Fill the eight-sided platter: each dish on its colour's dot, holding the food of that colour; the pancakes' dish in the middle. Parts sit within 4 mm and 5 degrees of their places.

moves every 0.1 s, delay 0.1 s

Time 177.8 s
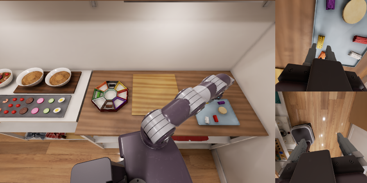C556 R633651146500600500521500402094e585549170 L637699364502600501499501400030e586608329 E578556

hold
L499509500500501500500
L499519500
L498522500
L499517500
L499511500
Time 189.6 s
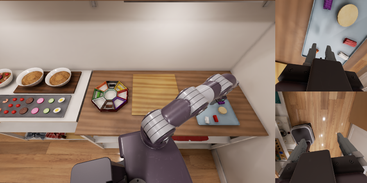C556 R633651146500600500521500402094e585549170 L638696357500600500517500402030e587603326 E578556

B527491508
B540487511
L504502500 B548483514
B552482515
B550483515
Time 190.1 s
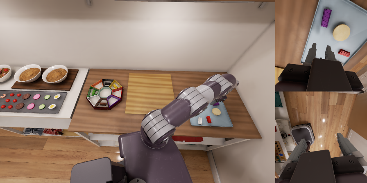C556 R633651146500600500521500402094e582549170 L638696358500600500517500402030e585603326 E578556

B545485513
B534488510
B521493506
hold
hold
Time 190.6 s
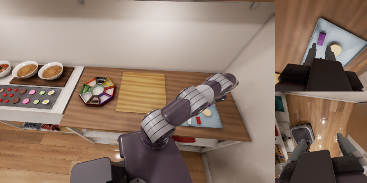C556 R631652146500600500521500402094e582549171 L636696358500600500517500402030e584602326 E578556

hold
hold
hold
hold
hold
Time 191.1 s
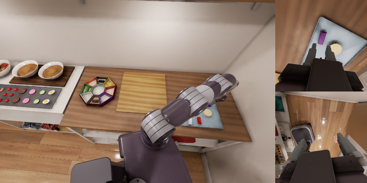C556 R633651146500600500521500402094e585549170 L638696358500600500517500402030e587603326 E578556

hold
hold
hold
L504508501500503500500
L507517501500505500500
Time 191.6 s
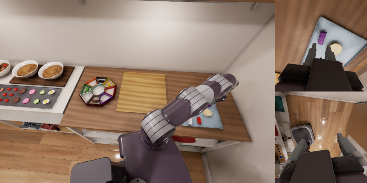C556 R633651146500600500520500402094e585549170 L638696358500600500517500401030e587603326 E578556

L504522500500504500500
L501521500
L499518500
L499516500
L499512500
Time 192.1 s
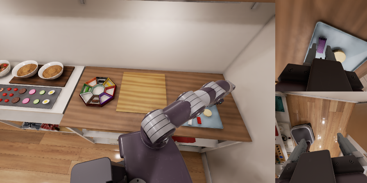C556 R633651146500600500521500402094e585549170 L640706358500600500512500401030e588616326 E578556

L499507500500500499497
L499503500
L498500499500500500497
hold
L499499500500500500497
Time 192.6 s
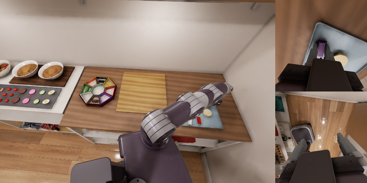C556 R633651146500600500521500402094e585549170 L640710358500600500512500401024e588620326 E578556

hold
L499498500
L499494500
L499488499
L498482499
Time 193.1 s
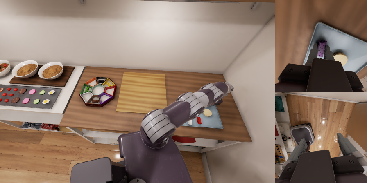C556 R633651146500600500521500402094e585549170 L640709358500600500512500401023e588619326 E578556

L497478500
L490475501500499500500
L479474501500498500500
L465475502500497500500
L453478503500496501500
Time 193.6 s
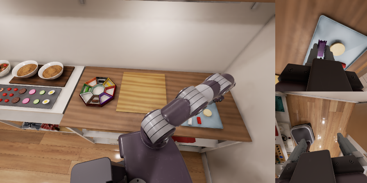C556 R633651146500600500521500402094e585549170 L634697358501600500514500401023e586603327 E578556

L443485504500496501500
L437493504499495501500
Re500501500 L435497504499495501500e473470512
L436498505500495501500
L436498505500495501500
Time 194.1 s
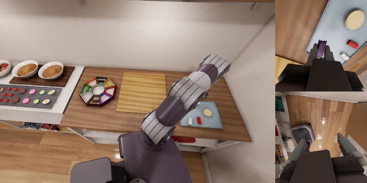C556 R633651146500600500520500402094e585549170 L606692360501600500522500402023e573580331 E578556

L435498504500495501500
L435498504500495501500
L435499505500494501500
L435499505500494501500
L435499505500495501500
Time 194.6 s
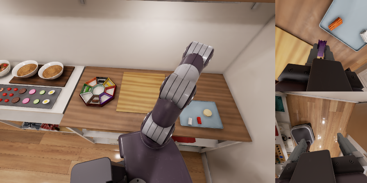C556 R633651146500600500521500402094e585549170 L573691362501600500531500405023e555571337 E578556

L435499505500495501500
L435500504500495501500
L435500504500495501500
L434500505500495501500
L434500504500495501500
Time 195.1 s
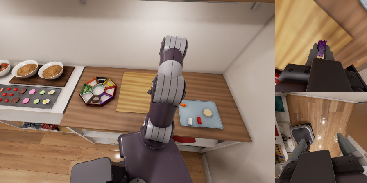C556 R633651146500600500521500402094e585549170 L536691365501600500541499409023e533567342 E578556

L434500504500494502500
L434500504500494502500
L434501505500495501500
L435501504500495501500
L434501504500495501500
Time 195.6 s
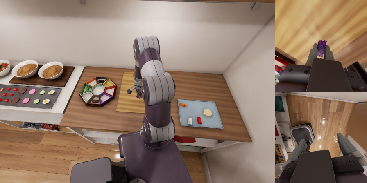C556 R633651146500600500521500402094e586550170 L502691367501600500550499413023e509568343 E578556

L434501504500495502500
L435501504500495502500
L436501504500495501500
L435501504500495501500
L434502505500494501500
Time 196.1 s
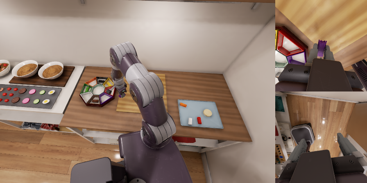C556 R633651146500600500521500402094e586549170 L468692369501600500557499418023e488573340 E578556

L436502504500494501500
L442503503500495502500
L450503503500496502500
L463504503
L476505501500498501500
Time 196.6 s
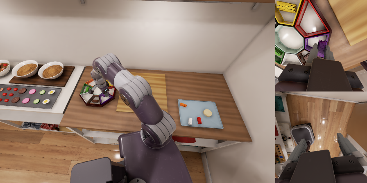C556 R633651146500600500521500402094e586549170 L438694371501600500565499424023e472584337 E578556

L488503500
hold
L500499500
hold
hold
hold
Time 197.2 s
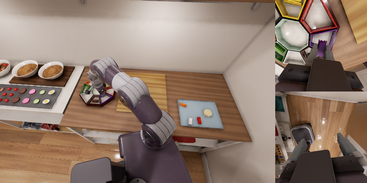C556 R633651146500600500521500402094e586549170 L434695371500600500565500424023e469589337 E578556

hold
L501500500
hold
L501499499
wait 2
L503512499
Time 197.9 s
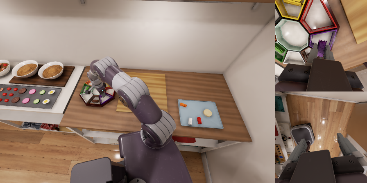C556 R633651146500600500521500402094e586549170 L434695371500600500565500424023e469588337 E578556

L506524497
L505526498
L502521499501500500500
L500515500
L500509499
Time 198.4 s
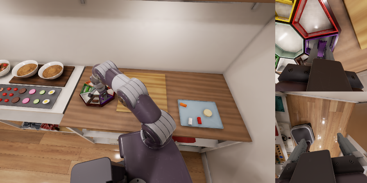C556 R633651146500600500521500402094e586549170 L435704370500600500565500424023e468596338 E578556

L500505499
L501503500500500500510
L501501500
hold
hold
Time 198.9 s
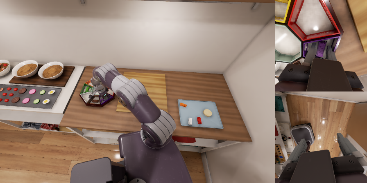C556 R633651146500600500521500402094e586549170 L435709370501600500566500424033e468599338 E578556

L500498499
L500492499
L501484500
L501476500
L502474499500500500503
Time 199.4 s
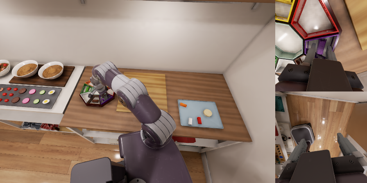C556 R633651146500600500521500402094e586549170 L435704370500600500566500424033e468596338 E578556

L510480497500499500500
L521488494500497500500
L534494491500495500500
L546496488500494500500
L555497486500493500500
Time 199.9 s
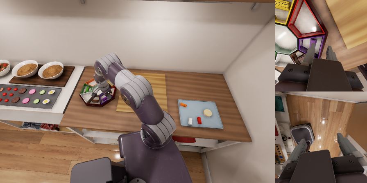C556 R633651146500600500521500402094e586549170 L446697367500600501569501428036e473584337 E578556

L561497485499492499500
L563497484499492499500
L564498484500492499500
L564499484500492499500
L564499484500492499500
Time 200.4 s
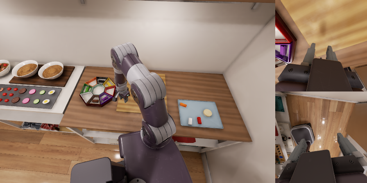C556 R633651146500600500521500402094e586549170 L479695360499600500579501439036e489573338 E578556

L564499484500492499500
L564499484500492498500
L564500484500492499500
L563500484499492499500
L563499485499492499500
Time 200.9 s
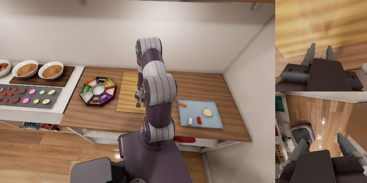C556 R633651146500600500521500402094e586549171 L510695352500600501587501450036e511568342 E578556

L564498486500492499500
L565498486500492499500
L565499486499492498500
L566500486499492498500e548502476
Re500501500 L566499486499491498500e549502479
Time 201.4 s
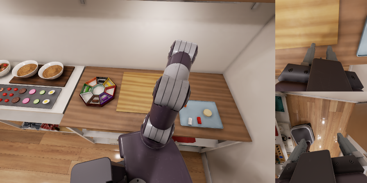C556 R633651146500600500521500402094e585549171 L546696342499600500594501465036e541569337 E578556

Re500501501 L566499486500491499500e548502478
L566499487500492499500
L565499486500492499500
L565501483500492499500
L565501484500492499500
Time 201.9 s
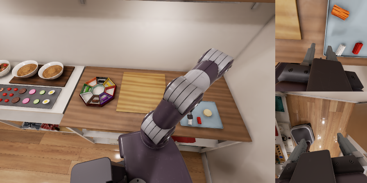C556 R633651146500600500521500402094e585550171 L580696334499600500598501481036e566570325 E578556

L564502484500492499500
L558503485499493498500
L550503487499494498500
L536504491500495499500
L524505494500497499500
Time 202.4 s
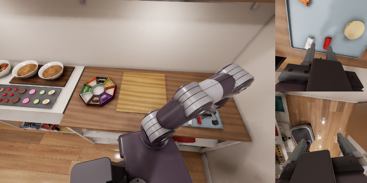C556 R633651146500600500521500402094e585550171 L610698327499600500600501494036e581577314 E578556

L513504497
hold
hold
hold
hold
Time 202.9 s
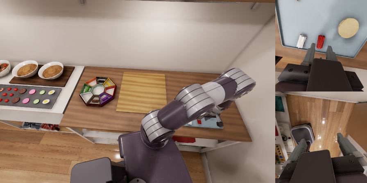C556 R633651146500600500520500402094e585550171 L615700326500600500600500495036e584581312 E578556

hold
L499499501
L498499501
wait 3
L498510501500501500497
L497520502500502500500
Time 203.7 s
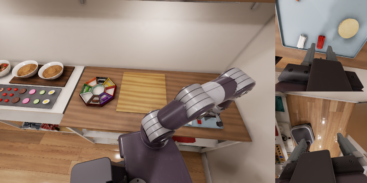C556 R633651146500600500521500402094e585550171 L614700326500600500600500495036e584580313 E578556

L498522502500501499497
L499517501
L499512500500500500500
L499507500500500500497
L499503500
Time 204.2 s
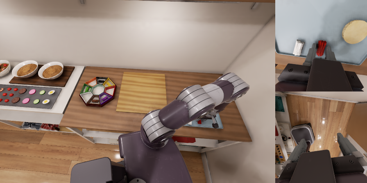C556 R633651146500600500521500402094e585550171 L614709327500600500600500494030e586589314 E578556

L499501500500500500497
hold
L499499500500500500497
hold
L499498500
L499494500
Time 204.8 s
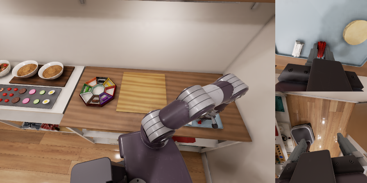C556 R633651146500600500521500402094e585550171 L614710327500600500600500494023e587590314 E578556

L499489500
L499483500
L498479501
L490479504
L480480507
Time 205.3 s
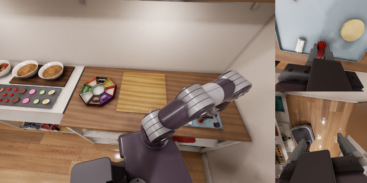C556 R633651146500600500521500402094e585550171 L614705327500600500600500494023e585584314 E578556

L467482512
L456485517
L446490520
L441495522
L439498523
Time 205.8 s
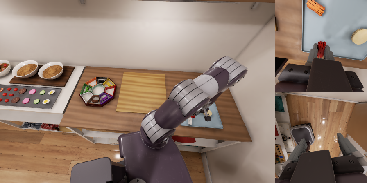C556 R633651146500600500520500402094e585550171 L595695334500600500600500494023e574573320 E578556

L439498523
L439498522
L438499522
L437499522
L438499522
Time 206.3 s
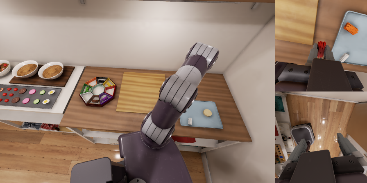C556 R633651146500600500521500402094e585550171 L563694345501600500600499494023e554569333 E578556

L438499523
L437499522
L437500522
L437500522
L437500522
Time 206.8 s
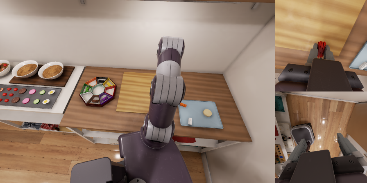C556 R633651146500600500521500402094e585550170 L531694357501600499600499494023e528568342 E578556

L437501522
L438501521501501502500
L438501521
L438501522
L438501523
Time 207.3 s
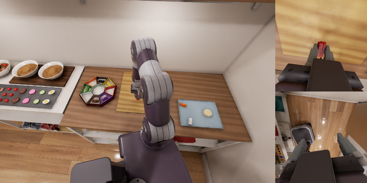C556 R633651146500600500521500402094e585550170 L499694368501600500600499493023e505571344 E578556

L438501522
L439501522
L438502522
L440502521
L445502519
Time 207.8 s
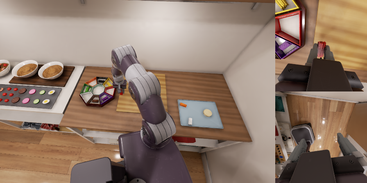C556 R633651146500600500521500402094e586550170 L466696379501600500600499493023e486581345 E578556

L453503517
L465505513
L477506508
L489503504
hold
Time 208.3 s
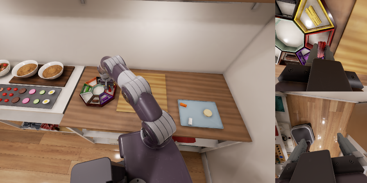C556 R633651146500600500521500402094e586550170 L445698387501600500600499493023e476595345 E578556

L500499500
hold
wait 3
L501499499
hold
hold
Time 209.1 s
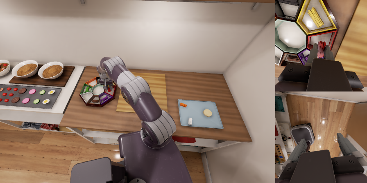C556 R633651146500600500521500402094e586550170 L444698387500600500600500493023e475595346 E578556

hold
L500506500
L500513501
L501517500
L501517500
L500514500
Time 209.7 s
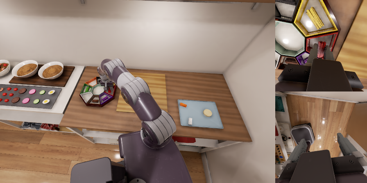C556 R633651146500600500521500402094e586550170 L444703388500600500600500493023e475600346 E578556

L500509500
L500505499
L501504499500500500510
hold
hold
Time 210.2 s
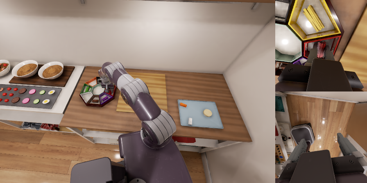C556 R633651146500600500521500402094e586550170 L444709388500600500600500493033e475604347 E578556

hold
L500497499
L500491499
L500484499
L501477499
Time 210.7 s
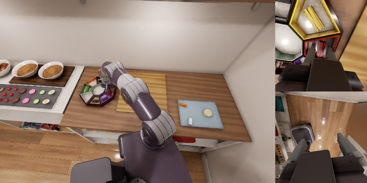C556 R633651146500600500521500402094e586550170 L444707388500600500600500493033e475603347 E578556

L502474499500500500537
L510480497
L520488495
L534493492
L545496488
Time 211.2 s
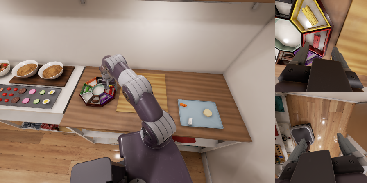C556 R633651146500600500521500402094e586550170 L450697387500600500600500493070e478592346 E578556

L555497486
L560497485
L563497484
L563498483
L563498483
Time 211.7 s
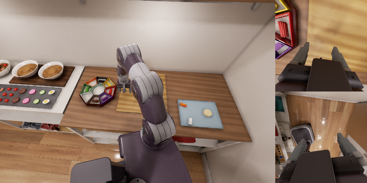C556 R633651146500600500521500402094e586550170 L480696379499600500600501493070e493579346 E578556

L562498484
L563499484
L564499484
L563499484
L563499484
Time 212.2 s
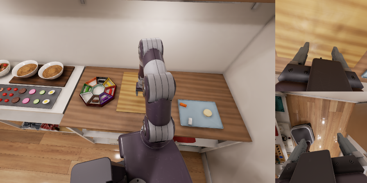C556 R633651146500600500521500402094e585550170 L514695371499600500600501493070e514572346 E578556

L563500484
L564500484
L563500484
L563500483
L563500483499500498500
